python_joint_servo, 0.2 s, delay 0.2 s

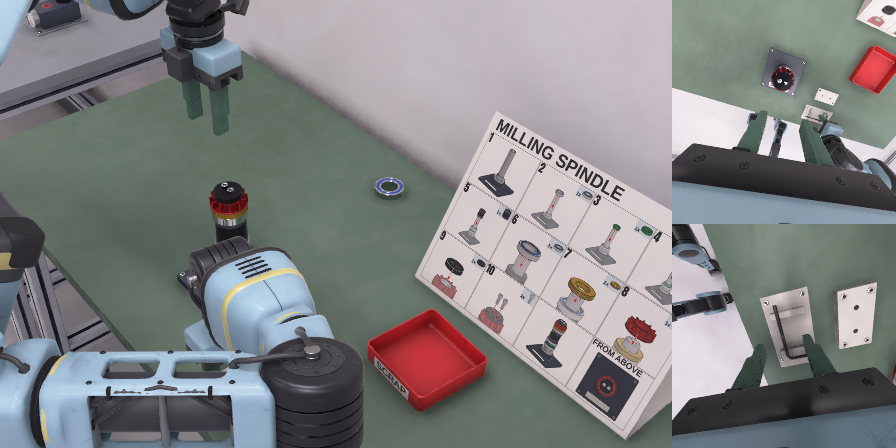R joints 122 46 -110 125 -98 75 -10, 401 -189 52, 0 0 -100, 100 0 0, 51. L joints 147 8 -94 73 117 -98 71, 511 4 342, 0 -1 -100, 10 -100 1, 45. Torso joints 387. Base. Camera -7 -895 1006, 49 59 -64, 77 -64 1
right.servo_j([2.138, 0.809, -1.919, 2.186, -1.705, 1.301, -0.182])
right.gripper.move(0.051)
left.servo_j([2.559, 0.143, -1.645, 1.276, 2.043, -1.703, 1.247])
left.gripper.move(0.045)
torso.move(0.387)
base.move(0.000, 0.000, 0.000)

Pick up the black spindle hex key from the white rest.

right.servo_j([2.094, 0.767, -1.932, 2.165, -1.756, 1.277, -0.147])
right.gripper.move(0.028)
left.servo_j([2.495, 0.094, -1.723, 1.084, 1.993, -1.674, 1.150])
left.gripper.move(0.028)
torso.move(0.386)
